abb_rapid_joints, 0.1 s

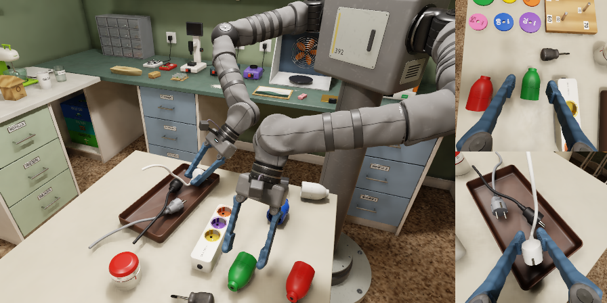R joints 82 16 -118 88 53 -75 117, 663 -66 801, 69 -7 -72, 4 -99 13, 24. L joints 79 35 -98 78 -150 81 60, 708 279 844, 43 23 -87, 48 -88 0, 64. Camera 956 603 1345, -45 -72 -53, -85 53 1
T_ROB_R: MoveAbsJ [82.2,16.3,-118.1,88.5,53.5,-75.0,116.8], vmax, fine, tool0;
T_ROB_R: g_MoveTo 23.5;
T_ROB_L: MoveAbsJ [79.2,34.8,-97.7,78.3,-149.7,81.3,60.3], vmax, fine, tool0;
T_ROB_L: g_MoveTo 64.4;

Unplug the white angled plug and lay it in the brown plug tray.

T_ROB_R: MoveAbsJ [81.3,15.9,-118.2,87.5,52.6,-74.3,116.8], vmax, fine, tool0;
T_ROB_R: g_MoveTo 47.6;
T_ROB_L: MoveAbsJ [84.1,40.2,-98.2,87.4,-149.0,86.9,59.1], vmax, fine, tool0;
